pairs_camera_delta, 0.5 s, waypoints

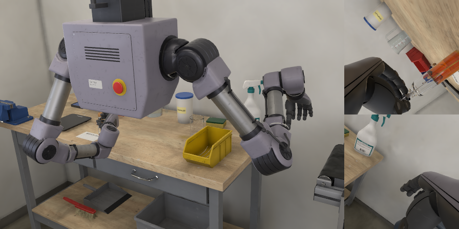R 451 28 1360, 4 94 34, 52 -31 80, 96, tips 15 -12 123, 26 105 124, 5 106 125, -16 106 122, -40 102 103. L -328 29 1671, -73 -22 64, -68 26 -68, 11, tips 15 -35 124, 22 -61 125, 5 -60 125, -12 -56 122, -30 -56 109. Base. Camera 718, -4 -94 -34

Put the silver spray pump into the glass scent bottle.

R: position x=+0 y=+0 z=+0 | L: position x=+1 y=+9 z=+3 grip=-11 thumb thumb_x=+2 thumb_y=-16 thumb_z=-5 index index_x=-1 index_y=+9 index_z=-3 middle middle_x=+0 middle_y=+6 middle_z=-3 ring ring_x=+0 ring_y=+0 ring_z=+0 little little_x=+0 little_y=+0 little_z=+0 | base forward=-1 left=+0 turn_left=+0.0
